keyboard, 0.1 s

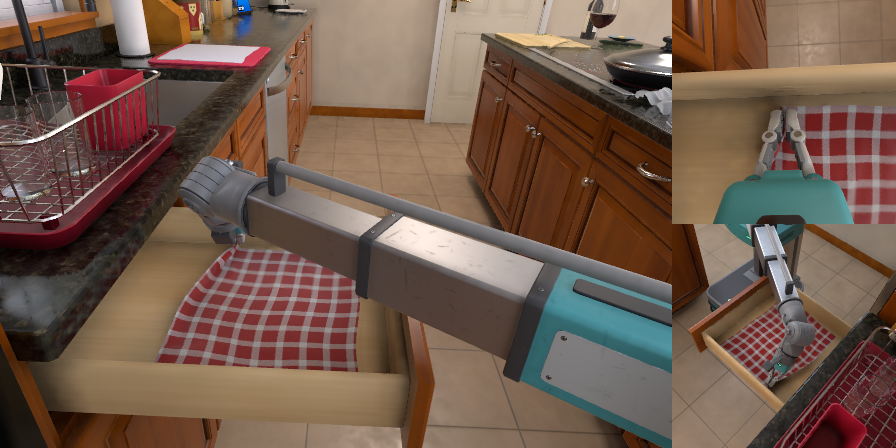R -170 444 711, 2 81 59, 100 0 -3, 2. Camera 1244, 2 50 87, 100 -3 0

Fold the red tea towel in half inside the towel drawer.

> d1 r1 z2
